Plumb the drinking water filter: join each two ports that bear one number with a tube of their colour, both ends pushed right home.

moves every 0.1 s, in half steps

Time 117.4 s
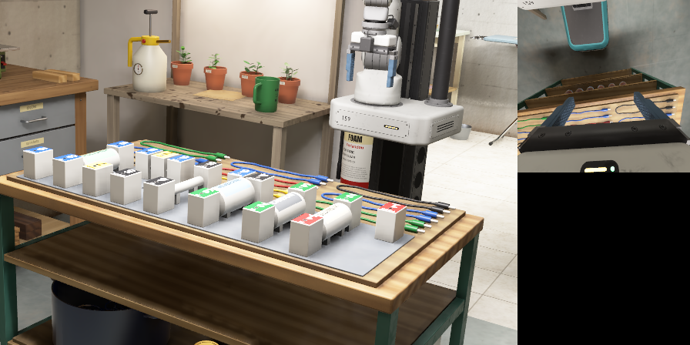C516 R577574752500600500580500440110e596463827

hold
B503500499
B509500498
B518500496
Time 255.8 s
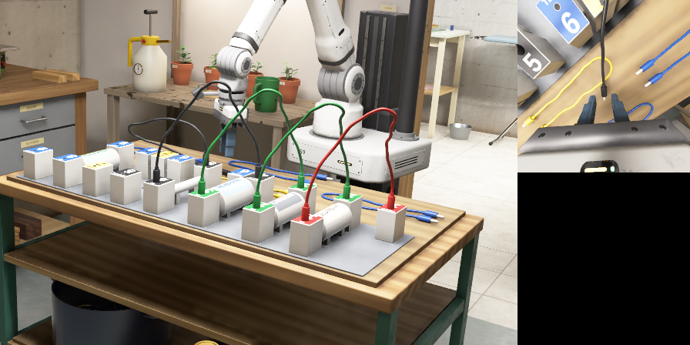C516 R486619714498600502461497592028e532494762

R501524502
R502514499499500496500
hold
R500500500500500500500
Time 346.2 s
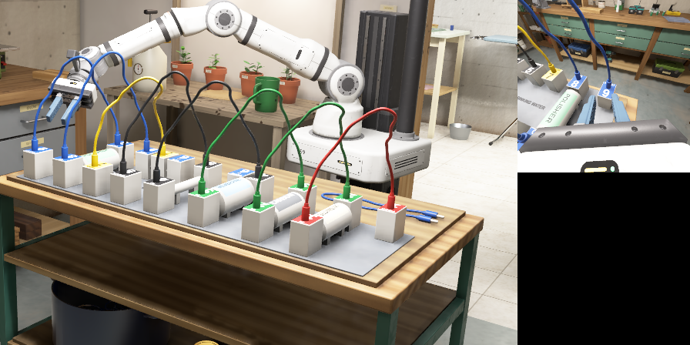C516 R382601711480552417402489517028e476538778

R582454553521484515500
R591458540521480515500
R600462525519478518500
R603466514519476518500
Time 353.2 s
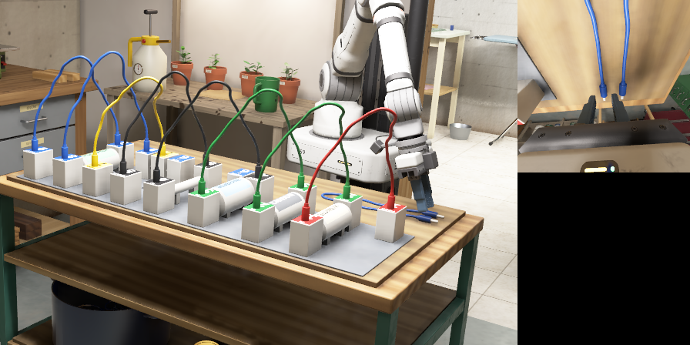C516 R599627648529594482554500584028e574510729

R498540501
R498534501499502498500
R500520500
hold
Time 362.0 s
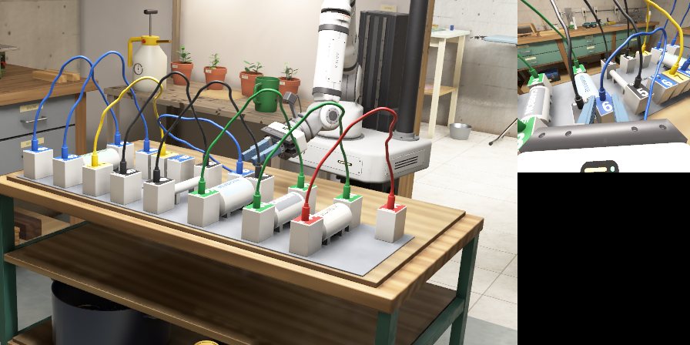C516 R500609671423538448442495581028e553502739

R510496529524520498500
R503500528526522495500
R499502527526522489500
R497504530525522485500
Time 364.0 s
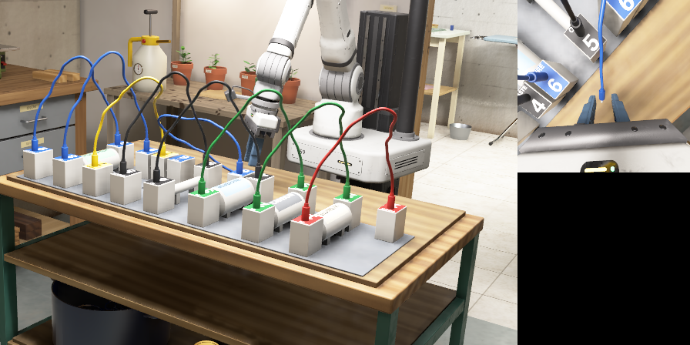C516 R501618692482598500474495596028e541495752

R502520499
R502512499499502496500
hold
hold
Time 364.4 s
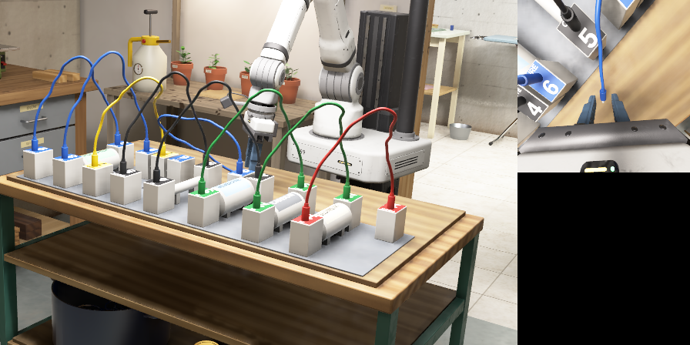C516 R501621692488599498476499597028e539496751

hold
R500510500498502501500
R500520500499506502500
R502534499499510504500
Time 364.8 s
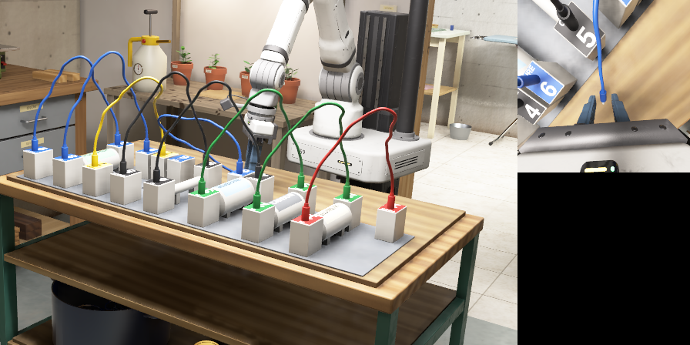C516 R501623692488599497478500597028e539497750

R503542497499512504500
R501536498499508502500
R500522500
R501508502
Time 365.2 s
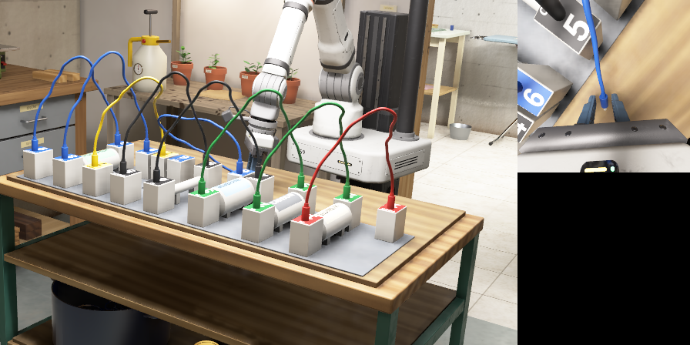C516 R502630692486599497483500599028e538500746

hold
hold
R500500500500500500472
hold
hold
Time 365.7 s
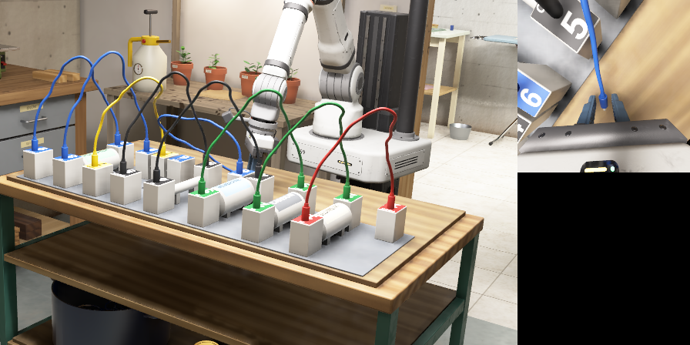C516 R502631692486599497483500599026e537500746

hold
hold
hold
R500496500
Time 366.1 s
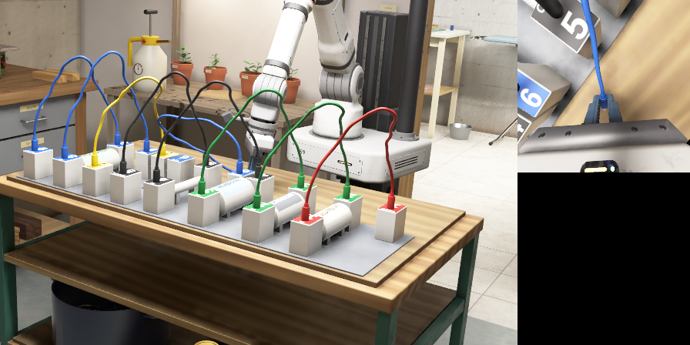C516 R502631692486599497483500599013e537500746

R500490500
R499478498498498501500
R498464499495494503500
R496454499491488506500
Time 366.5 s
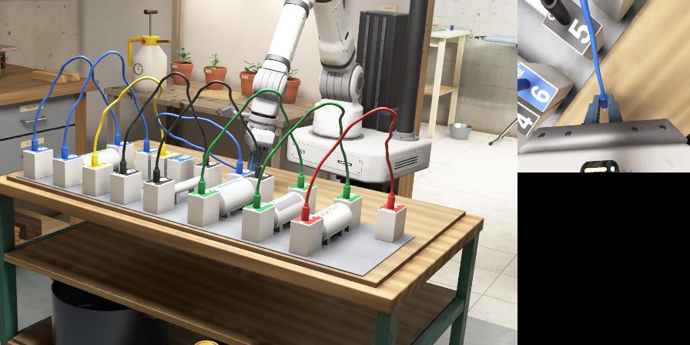C516 R501626692485599495481502598013e539498749

R493452498487482512500
R490456494483478515500
R486458493482476517500
R480460495480474518500
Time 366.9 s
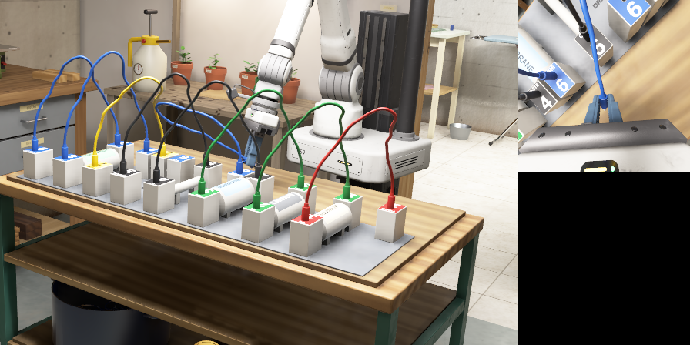C516 R499617691477595481466510593013e543492758

R476460496480474518500
R472462497480476518500
R468462496480476520500
R462464496481476522500
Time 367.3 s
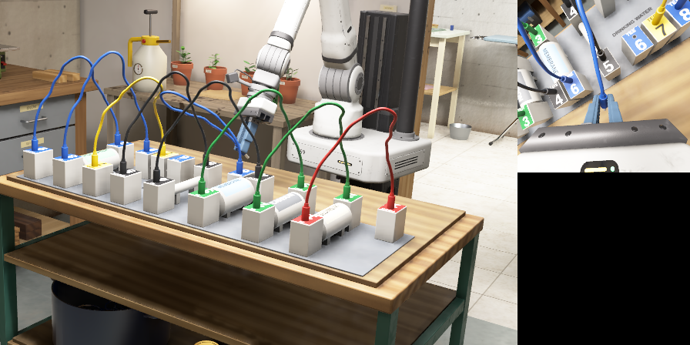C516 R494609690470588462447518583013e544489766

R458466497481476522500
R454468498481478522500
R452472498483478521500
R448474499483478523500
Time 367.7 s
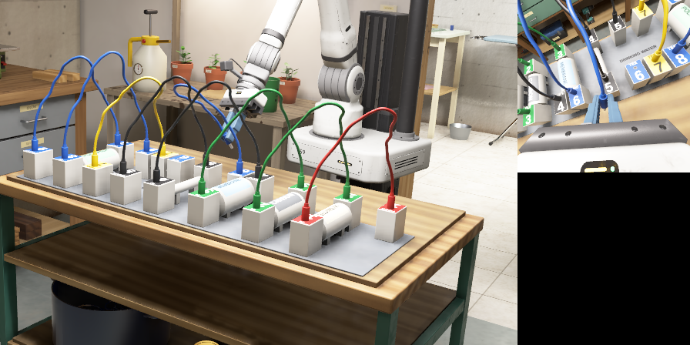C516 R484602689465576446431519570013e542487770

R446476498483476523500
R444480498481476524500
R444484498482478525500
R444490500484478525500
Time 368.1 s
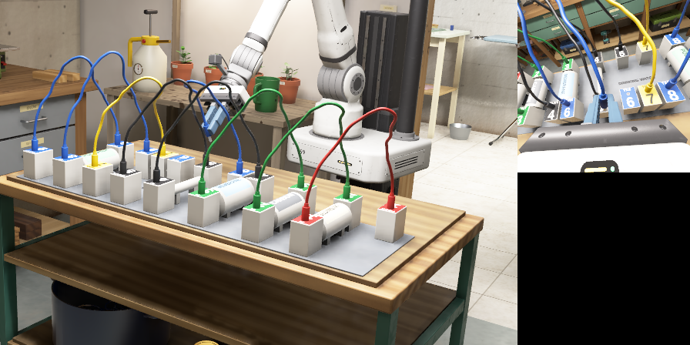C516 R473598688464562430417514555013e535489770

R442496501483478523500
R444504500483476523500
R451516501485476521500
R463526499486480518500
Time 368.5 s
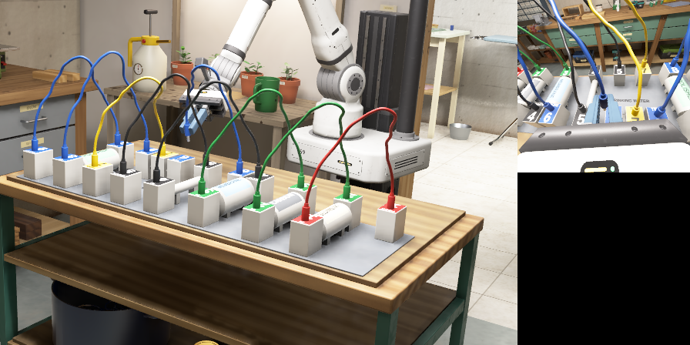C516 R461599688469547418408505538013e523495768

R478534502488484511500
R488532501493490506500
R496522501
R500510500
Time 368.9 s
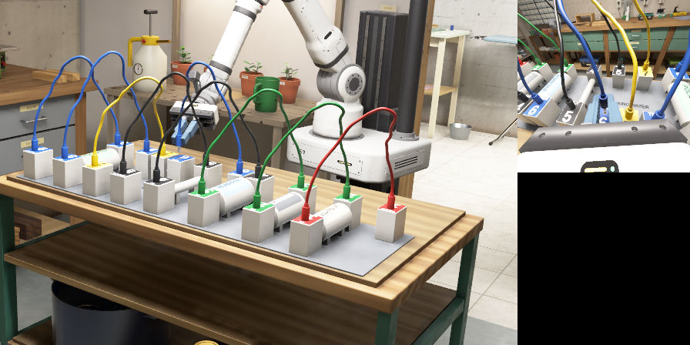C516 R458606688473541413405502530013e514501766

hold
hold
hold
hold
R501506498499498502500
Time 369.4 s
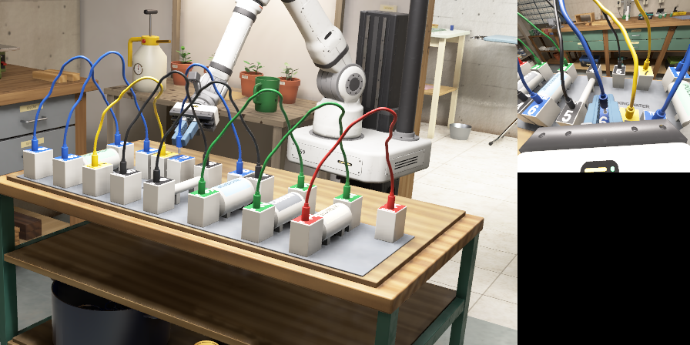C516 R458606688473541413405501530013e514501765

R501514496499498504500
R499518496
R500520500
R501520502
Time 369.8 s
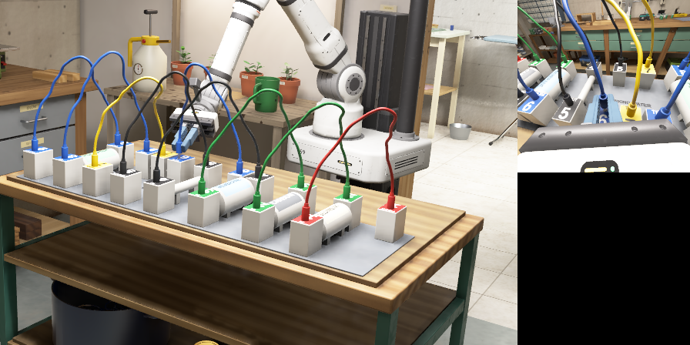C516 R458610688473540413404500530013e511504764

R500522500
R500526500502500499500
R500532500506500498500
R500534500508500498500
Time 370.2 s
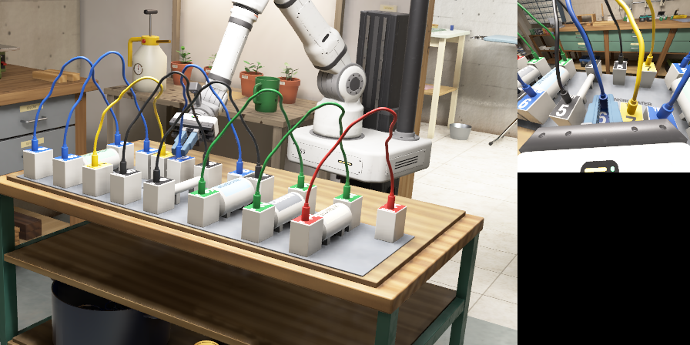C516 R458612688473539412404499529013e509506762

R501540502511502495500
R500542500
R500538500
R500514500505500497500
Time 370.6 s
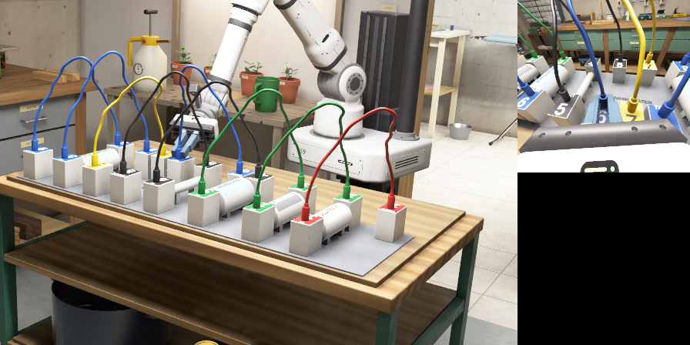C516 R458613687472540413405499530013e509507761

R500500500501500498500
R502496499500500500500
hold
hold
R502496499500500500515
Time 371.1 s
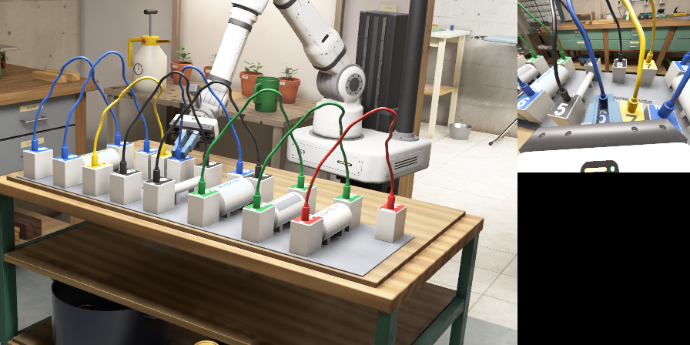C516 R458613687472540413405499530013e509506762

hold
hold
R501498502
hold
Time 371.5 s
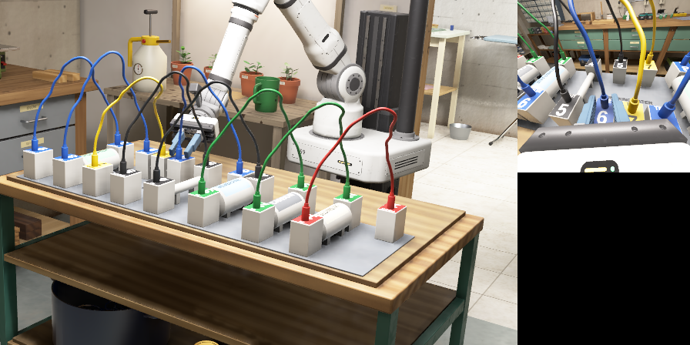C516 R458613687472540413405499530028e510506762

R502496508
R504492515
R512480536
R519468557
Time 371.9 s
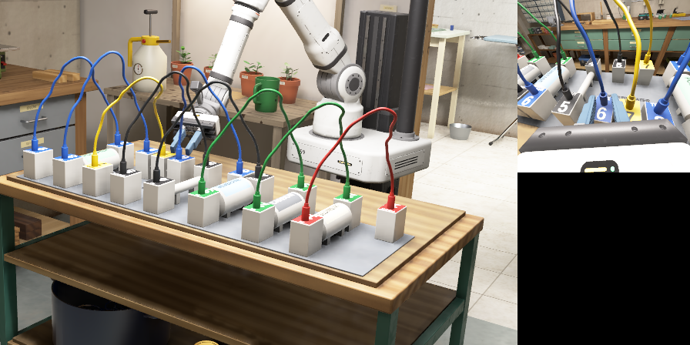C516 R459611691472540413405499530028e511504765

R524454568
R523444571500500500532
R522438569
R522434567
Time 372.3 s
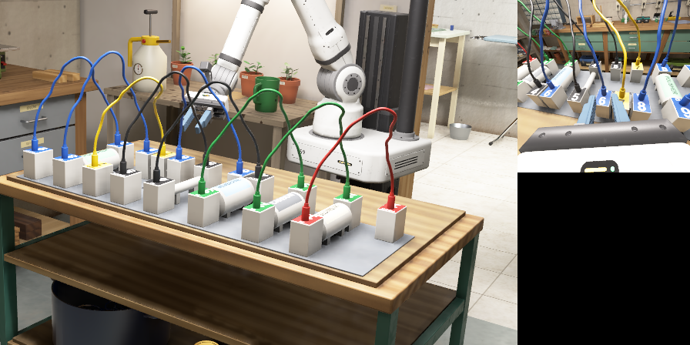C516 R463601704472540413405499530028e520494777

R522438560
R518446553
R514464536
R507480519
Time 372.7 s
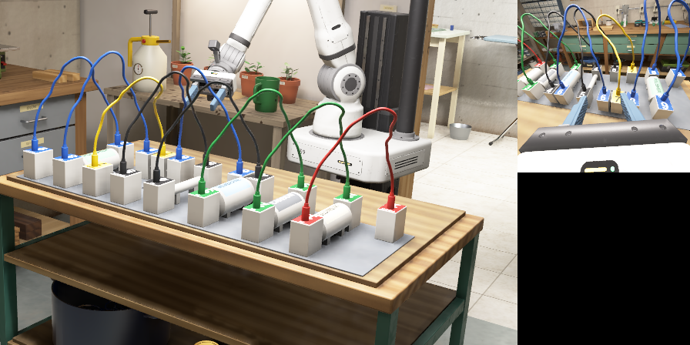C516 R468588717472540413405499530060e532487787

R502494506
hold
hold
hold
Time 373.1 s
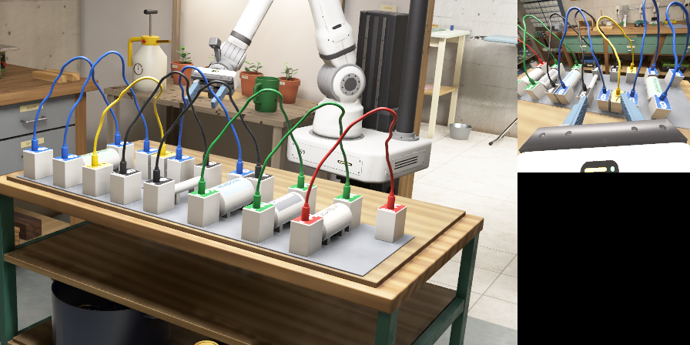C516 R468587718472540413405500530060e533486788

hold
hold
hold
hold
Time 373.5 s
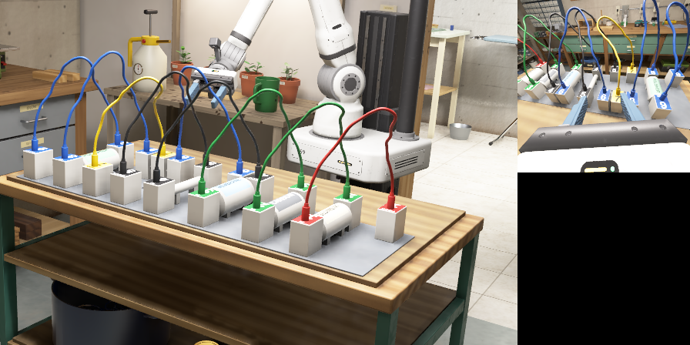C516 R468587718472540413405500530060e533486788

done
